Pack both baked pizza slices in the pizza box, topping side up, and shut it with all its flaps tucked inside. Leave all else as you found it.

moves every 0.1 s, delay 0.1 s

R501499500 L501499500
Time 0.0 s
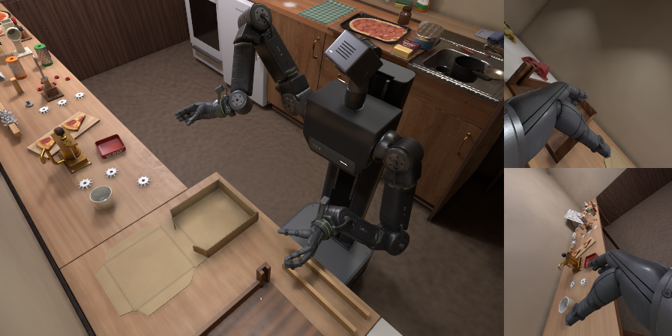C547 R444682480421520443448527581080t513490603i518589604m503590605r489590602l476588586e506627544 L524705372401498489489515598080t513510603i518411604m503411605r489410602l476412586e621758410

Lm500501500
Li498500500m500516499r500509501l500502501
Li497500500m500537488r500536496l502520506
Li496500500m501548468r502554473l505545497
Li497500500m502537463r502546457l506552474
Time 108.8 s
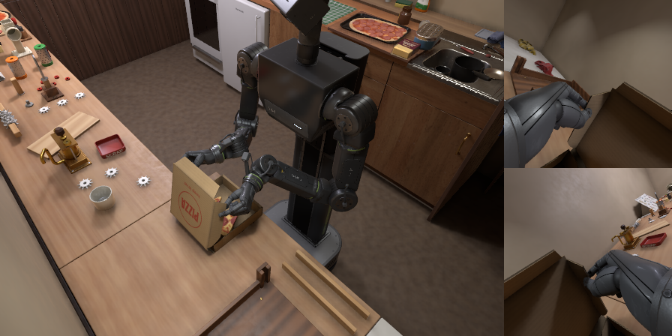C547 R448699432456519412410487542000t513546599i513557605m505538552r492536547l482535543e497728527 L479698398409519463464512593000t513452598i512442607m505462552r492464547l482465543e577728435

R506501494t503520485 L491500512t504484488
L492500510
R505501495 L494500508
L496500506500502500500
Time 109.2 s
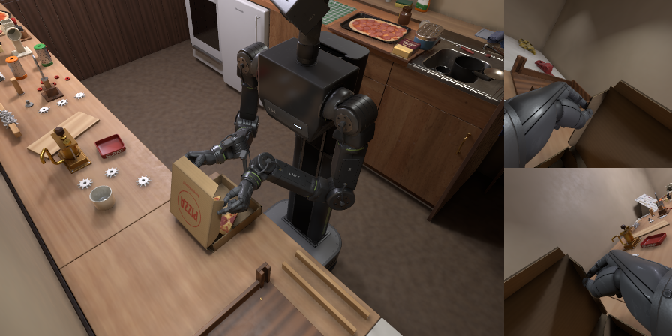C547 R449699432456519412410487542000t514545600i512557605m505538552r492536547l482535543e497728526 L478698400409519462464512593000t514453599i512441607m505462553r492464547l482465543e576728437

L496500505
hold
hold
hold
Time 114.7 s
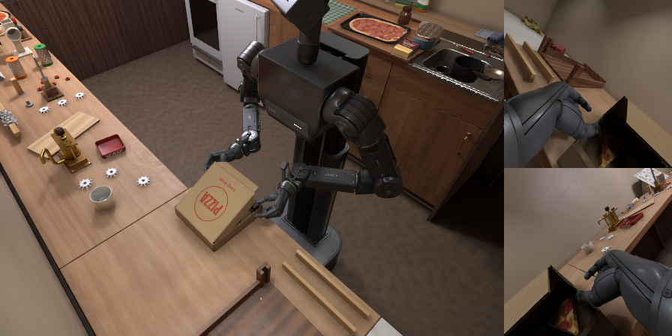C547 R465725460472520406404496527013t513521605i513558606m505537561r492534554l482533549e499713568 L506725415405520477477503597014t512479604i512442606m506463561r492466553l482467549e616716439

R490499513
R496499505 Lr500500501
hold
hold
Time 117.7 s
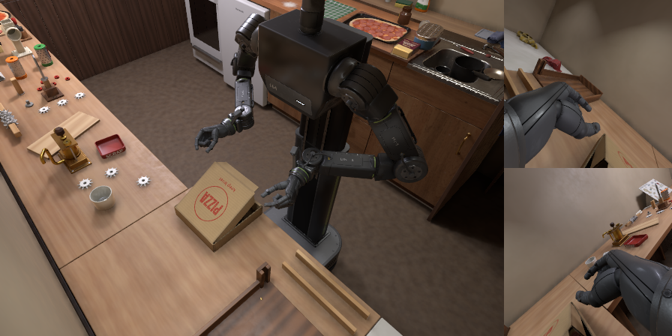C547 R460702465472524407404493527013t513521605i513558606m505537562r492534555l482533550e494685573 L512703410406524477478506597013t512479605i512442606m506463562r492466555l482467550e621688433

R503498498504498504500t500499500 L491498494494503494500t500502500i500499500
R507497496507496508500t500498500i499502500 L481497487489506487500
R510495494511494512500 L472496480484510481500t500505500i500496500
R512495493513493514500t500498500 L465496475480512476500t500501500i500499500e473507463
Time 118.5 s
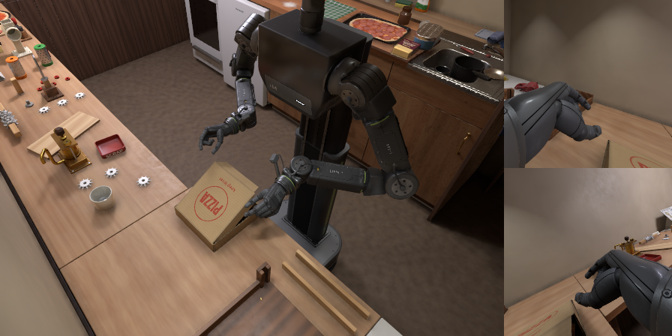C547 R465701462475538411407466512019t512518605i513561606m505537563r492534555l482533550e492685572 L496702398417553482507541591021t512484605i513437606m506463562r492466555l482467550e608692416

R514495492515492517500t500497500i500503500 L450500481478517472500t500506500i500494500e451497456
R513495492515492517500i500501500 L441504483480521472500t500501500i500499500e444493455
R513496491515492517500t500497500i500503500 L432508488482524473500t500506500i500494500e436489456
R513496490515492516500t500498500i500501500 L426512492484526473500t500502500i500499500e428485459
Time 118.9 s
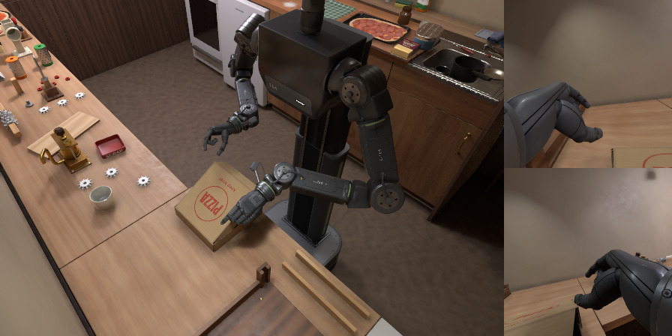C547 R469699460474547416414448497022t512515605i513564606m505537563r492534555l482533550e491686571 L479704393433572483538553576027t512488605i513433606m506463562r492466555l482467550e591691402

R515497488515491515500t500498500i500502500 L423514496485527473500t500507500i500494500e423479463
R516497486514491514500 L423516499485527473500t501502500i500498500e419474469
R517498484514490513500t500498500i500502500 L428521503487526475500t501507500i500493500e422473478
R518499483513490512500 L436528507488524477500t500503500i500497500e427475488
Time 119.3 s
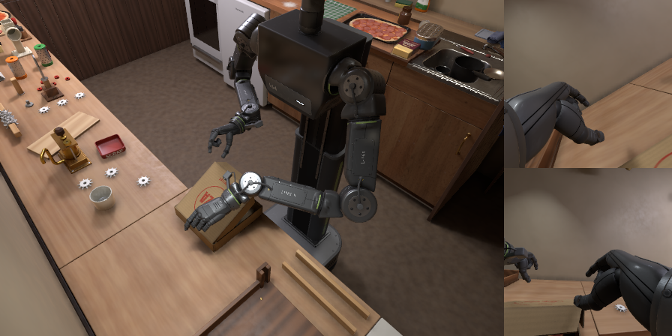C547 R474699456474556422425437480025t512513605i513566606m505537563r492534555l482533550e490687569 L455710391452587487571547552034t513493605i512428606m506463562r492466555l482467550e567684392

R518500481513489512500 L450537512492519482500t500507500i500493500e441484500
R517501481513489512500t501499500i500501500 L464543516495515487500t500504500i500497500e455493510
R517502480513489511500 L478546519497511491500t500506500i500494500e469501516
R517502480513489511500t500498500i500502500 L488543521498508494500e479506518
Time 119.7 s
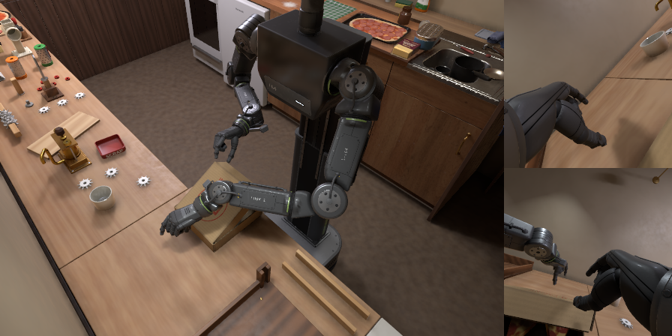C547 R479700450474564427436432463027t513512605i512567606m505537563r492534555l482533550e489691564 L442723395465593488586537534044t512499605i512422606m506463562r492466555l482467550e551681393

R517502480513489511500t500499500 L499532521
R516504481513490511500t500499500 L506518518
R512511485511492507500 L508508512
R508518490509495503500 L506502507
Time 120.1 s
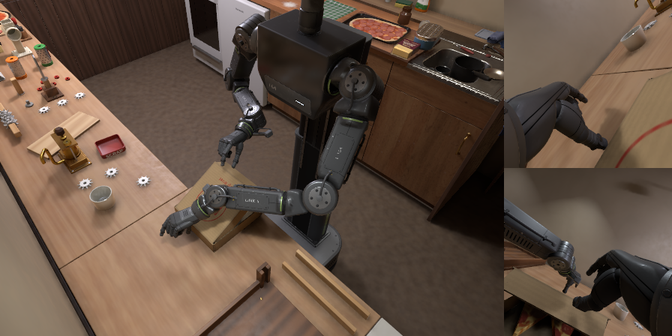C547 R484702444474570434449432448029t513511605i512568606m505537563r492534555l482533550e487694558 L442731401467594488589535530048t513502605i512419606m506463562r492466555l482467550e550683397

R505524496508498500500
R504527500507499498500
R504529502507500497500
R504528502507500497500e499501498
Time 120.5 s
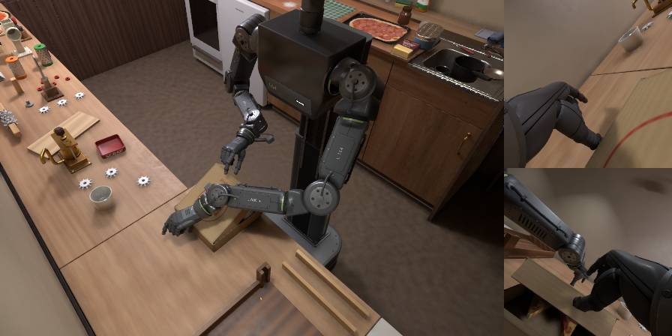C547 R485709443475575439450436442029t512511605i512568606m505537563r492534555l482533550e487695557 L442731401467594488589535530048t512502605i512419606m506463562r492466555l482467550e550684397

R503525501506500497500
R501521500506500498500 Lt501501499
R498518498505500498500
R497514496505500498500
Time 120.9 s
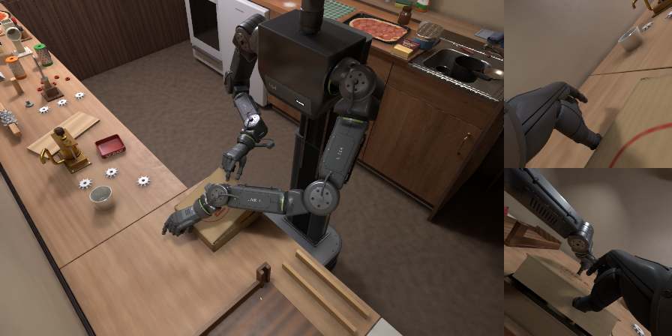C547 R486717444478580445448442437030t513510605i512568606m505537563r492534555l482533550e487695556 L442731401468594488589534530046t513500605i512419606m506463562r492466555l482467550e550684397

R494511494
R492508492
R491506491 Lt500504499
R490505490501500499500t499505500 Lt501504499
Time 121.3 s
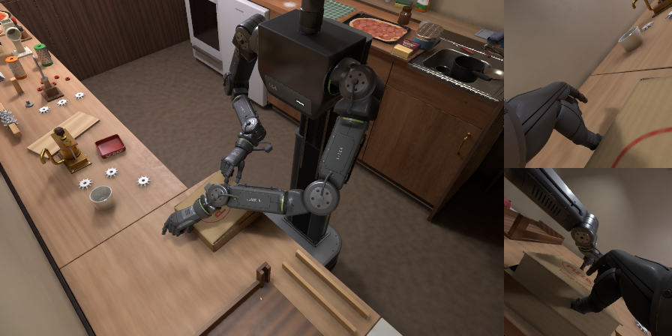C547 R484720442479582447447445435034t514505604i512568606m505537563r492534555l482533550e486696554 L442731401467594488589535530044t511498605i512419606m506463562r492466555l482467550e550684397

R491507491504500496500t499507500 Lt503506499
R491510491508500492500t498510500 Lt504508499
R492513492511500489500t497512500 Lt505510499
R493514493512500488500t496514500 Lt506511499
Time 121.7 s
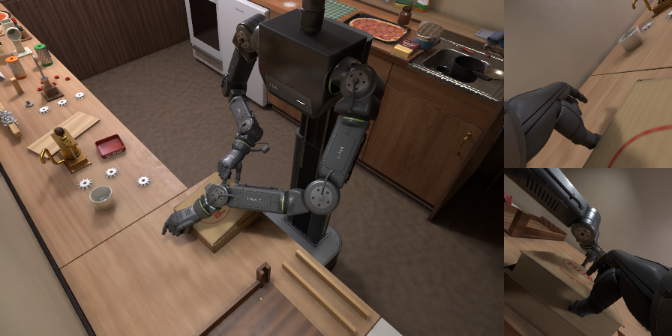C547 R482721441487588454443455431037t515502604i512568606m505537563r492534555l482533550e483696550 L442731401467594488589535530042t509496605i512419606m506463562r492466555l482467550e550683397

R494513493511500488500t496516500 Lt507512499
R495511494510500490500t495517500 Lt508513498
R495510494509501491500t494518500e487501486 Lt509513498
R495509495508501492500t494517500i500502500 Lt509513497
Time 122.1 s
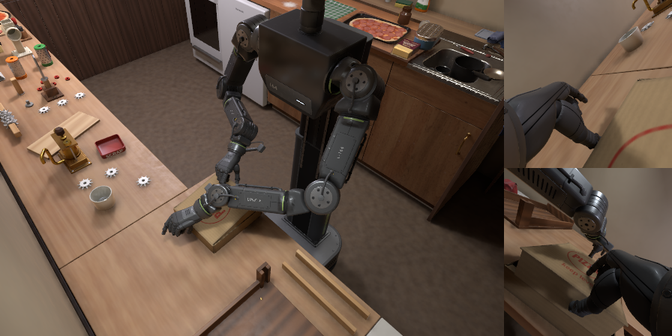C547 R482724440499594466438473426037t515503604i512568606m505537563r492534555l482533550e478697545 L442731401467594488589535530045t509499605i512419606m506463562r492466555l482467550e550683397

R496508497506501494500t494518500 Lt510513497
R498507499504500496500t494518500i500505500 Lt510513497
R499508500503500497500
R499508501t494516500i500506500
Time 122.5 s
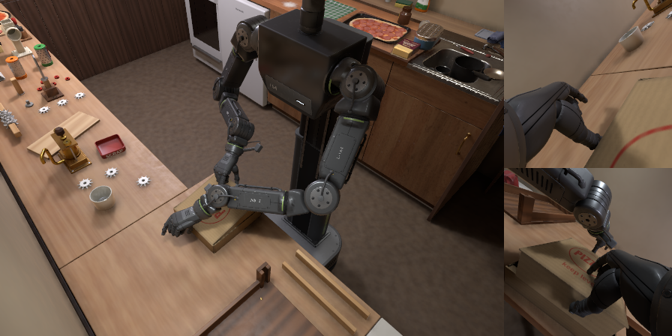C547 R482724440505596472436481425039t514503604i512574605m505537563r492534555l482533550e476696543 L442731401467594488589535529046t511500605i512419606m506463562r492466555l482467550e550683397

R499507501502500498500t494516500i500504500 Lt508513496
R500507502503500498500t494513500i500505499 Lt508513496
R500507502t494511501i500504500 Lt507514496
R500507503502500499500t494509501i500504500
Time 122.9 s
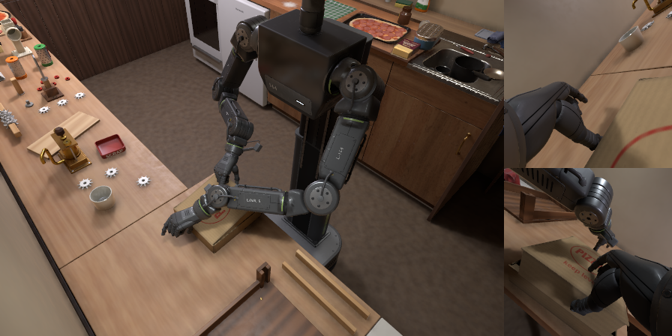C547 R483725441508596474436485425040t513506605i513580605m505537563r492534555l482533550e476696543 L442731400467594488589535529047t513501605i512419606m506463562r492466555l482467550e550683397

R501506503502500499500t494505501i500504500 Lt503513496
R501506503t494503500
R502506503502501499500t495499500i500503500 Lt503511496
R502506503t496498500 Lt501510496
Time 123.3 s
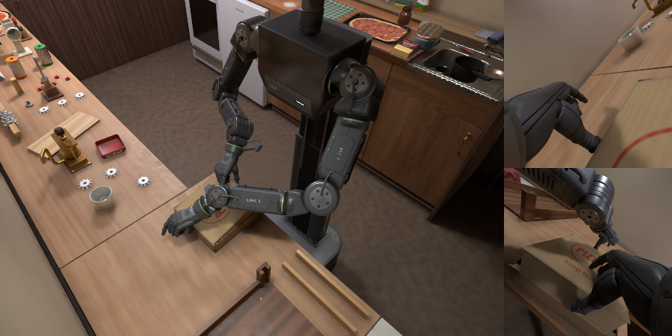C547 R483725441509596475436486425045t510504606i513586604m505537563r492534555l482533550e476696543 L442731401467594488589535530049t511503604i512419606m506463562r492466555l482467550e550684397

R501509503502500499500t497497500 Lt503510497
R501511502t500497500i499497501 Lt500508497
R501512501t501497499
R501509501t504498500i499496501 Lt503504498
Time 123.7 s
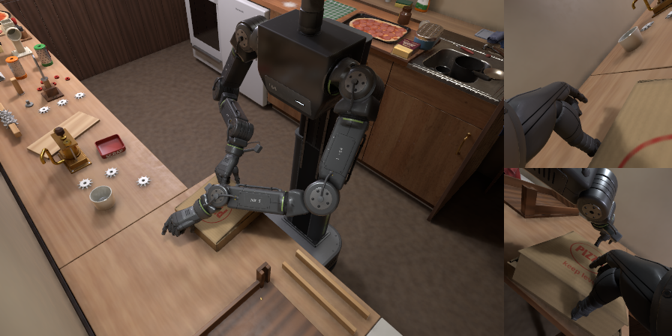C547 R483728442509597476436488424053t508496605i513587605m505537563r492534555l482533550e476696544 L442731401467594488589535530055t511509602i512419606m506463562r492466555l482467550e550684397

R501507501t504505501i499490502m500500499l500500499 Lt502504499
Rt504507502i499489502m500500497r500500498l500500498 Lt504504499
Lt500504499
Rt503508502m500500497r500500497l500500498 Lt504504499
Rm500500497l500500498
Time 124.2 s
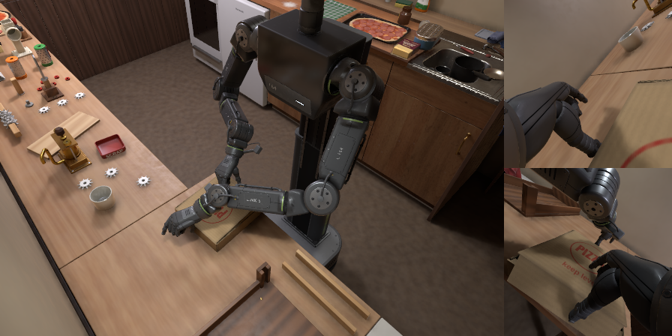C547 R483729442509597476436487424054t510494604i513586605m505537559r492534552l482533548e476696544 L442731401467594488589535530056t511510601i512419606m506463562r492466555l482467550e550684397

Rr500500498
Rm500500497r500500498l501501498 Lt500502499
Lt503502499
R501503501m500500498r500501498l500501498 L500498501t502502499
R502499502 L498492497t504502499
R504494504 L496483493t503498501i500501500
R506490506499500501500i500490502r499501500 L503465491501499500500t501490504i500504501
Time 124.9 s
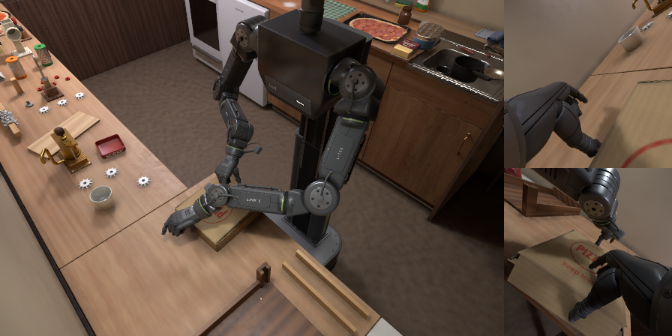C547 R483728442509597476436488424052t511495605i513585605m505537555r492535549l482534545e476696544 L442730401467594489589535530056t513510601i512419606m506463562r492466555l482467550e550683396

R508487509496499503500t501506501i500492502m500500501l500500501 L515452493502496502500t500481504i501512501m500500498r500500498l500500498e514486478
R510488511492496507500t501504500i500495501r500500501 L536457500506488505500t500471502i501524500m500500497
R511491513489494510500t500504500i500496500m500500502 L556470508510480509500t499496500i500500499m500500501r500500501l500500501
R512495515487493513500t500494498i500506498m500500506r500499506l501499505 L571482514513474512500t499504499
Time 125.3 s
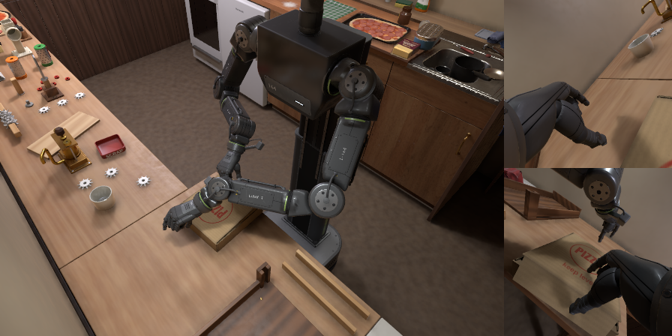C547 R485725445506596472438482424040t513503606i513575607m505537556r492535550l482534545e478695549 L447718399466593490586536537026t513488605i513436607m506463560r492466553l482467548e558682392

R513496515486492514500t500496499i500504499m500500506 L578489517515471513500t500505499i500494499m500500502l500500501e568527519
R512498515485491514500t500505500i500496500m500500503r500499503l500499503 L580492518515470514500i500501499e569524524
R512498515485491514500t500499499i500500499m500500502r500500502l500500501 L581494519515469514500t500499500i500500499e568519528
R511500515485491514500t500499500i500501500e511487528 L580495519515469514500t500499500i500499500e570520541
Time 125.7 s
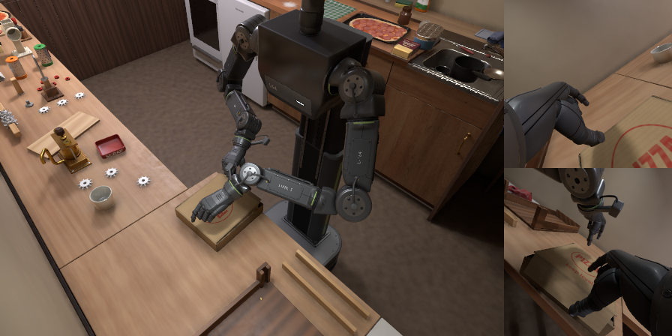C547 R488724449495590458449461423040t513503605i513575606m505537561r492534555l482533549e481691559 L470714405456589492565538565033t513492604i513429605m506463562r492466556l482467550e579690398

R510501514484491514500t500508500i500493500m500500499r500500499l500500499e514488525 L579496520515470514500t500493500i500506500r500500499e573522561
R508505512482492513500t500500499i500499500m500500501r500500501l500500501e517491522 L573501521515472512500t500498500i500503500r499500500e572520577
R506509511480492512500t500501500i500499500m499500500r500500499e519493518 L566508522514475510500t500496500i500505500e566514586
R504516510479493509500t501512499i501488499m500500499r500500499l500500499e510496509 L554517522512479506500t500485498i501515498m500500498r500500499l500500499e554506584
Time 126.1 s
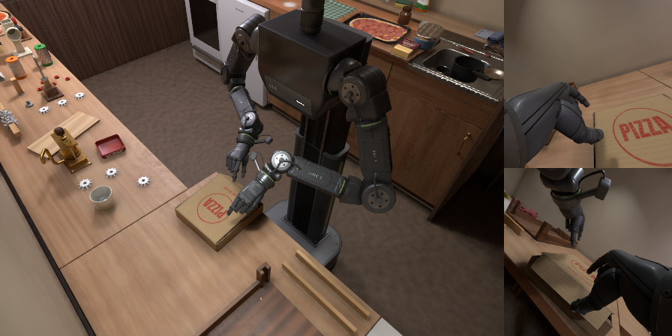C547 R490724452487580441462441429036t513506605i513572606m505537562r492534555l482533550e485688566 L493713412446583492537532587029t513489605i513432605m506463562r492466555l482467550e601696418

R503521508478492507500t500499500i500502500m499500500r499500500l501500500 L543524522510484503500t500499500i500502500m499500500r501500500l500500501e542499570
R501522505477493506500t500509500i500493500m500500499r500500499l500500499 L532527520509488502500t500492499i500509499m500500499r500500499l501500500e530495552
R500519502478493505500t500496499i500505499m500500501r500500501l500500501 L524526518508492501500t500506501i500494501m500500501r500500501l501500501
R501512501484494503500t500497499i500503499 L515519512505495501500i500496500
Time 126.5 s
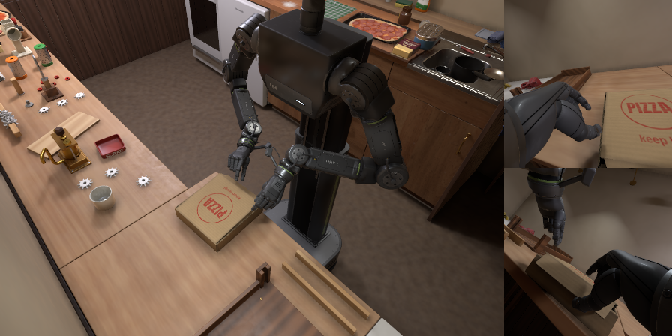C547 R490729454485562423472423443030t513510605i513569606m505537561r491534555l482533549e482689564 L506720418443582492520523595018t513482604i513440605m505463561r492466555l482467550e612695437

L509511507503497500500
Rt500497500
hold
hold
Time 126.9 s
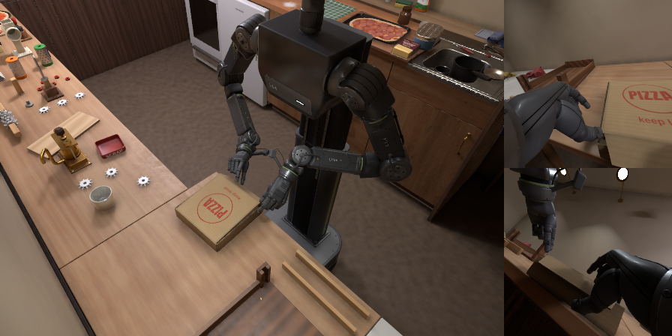C547 R491731454488553416476417450036t513506604i513573605m505537562r492534555l482533550e480689562 L509724421443582493516520597025t513487605i513434605m505463562r492466556l482467550e614695439

hold
R498500496 L501504500
R495500492 L502507500
R493500489 L502509500
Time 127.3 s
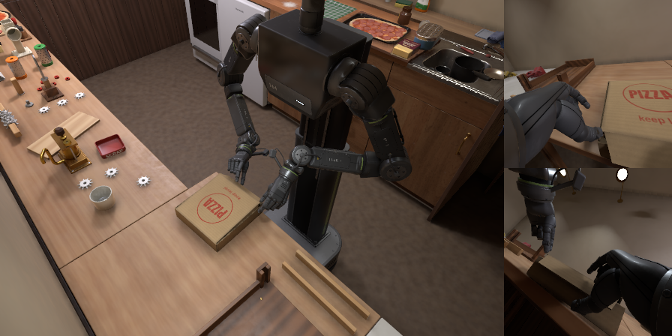C547 R490731453488553416476417450036t513506604i513573605m505537562r492534555l482533550e480690561 L509724421443582493516520597025t513487605i513434605m505463562r492466556l482467550e614694439

R493500488 L502509500
R492499487 L501508500
R492499488 L501507500
L500505500
